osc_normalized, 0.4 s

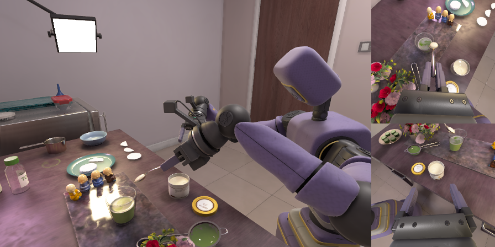R 484 -28 126, 15 86 -50, 98 -17 -1, 67. L 521 202 164, 74 -18 -64, -31 -95 -9, 9. Camera 442 595 395, 9 -94 -32, -100 -9 -2

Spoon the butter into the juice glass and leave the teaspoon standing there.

[0.000, 0.000, 0.000, 0.000, 0.000, 0.000, -0.97, 0.259, 0.064, -0.108, 0.054, 0.244, 0.195, 1.00]
